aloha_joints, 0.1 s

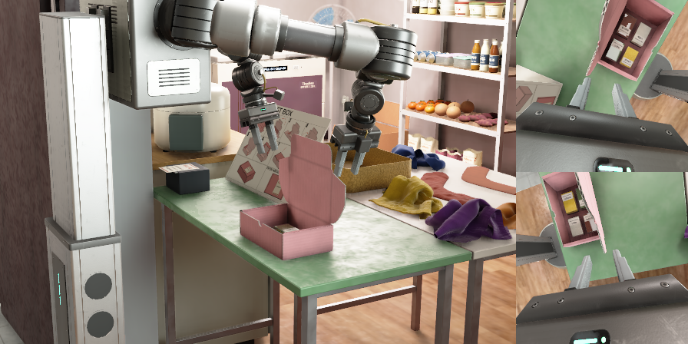R joints 79 32 -97 97 -60 -1 -116, 516 -136 230, -1 36 -93, 100 -3 -2, 39. L joints 83 43 -106 111 -52 -11 -104, 483 202 224, 12 -31 -94, -97 -23 -4, 40. Torso joints 889. Base. Camera -597 -1702 707, 47 85 -24, 88 -48 0
[1.440, 0.748, -1.847, 1.942, -0.914, -0.193, -1.812, 0.37, 1.383, 0.556, -1.690, 1.688, -1.048, -0.011, -2.017, 0.36, 0.889, 0.000, 0.000, 0.000]

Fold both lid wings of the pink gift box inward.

[1.469, 0.703, -1.847, 1.745, -0.929, 0.047, -2.070, 0.37, 1.383, 0.558, -1.690, 1.693, -1.048, -0.013, -2.014, 0.36, 0.889, 0.000, 0.000, 0.000]
